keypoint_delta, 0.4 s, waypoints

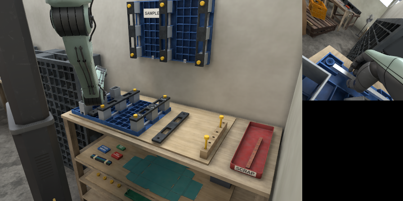R -445 592 1362, 0 100 0, -83 0 56, 25, tips 19 34 148, 31 78 150, 8 78 149, -13 48 79. Base. Camera 1447, -1 40 92, 100 3 0

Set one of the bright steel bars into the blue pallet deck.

R500500500492500505509500494t500506500i500496500m500496500r500500500 B500500500
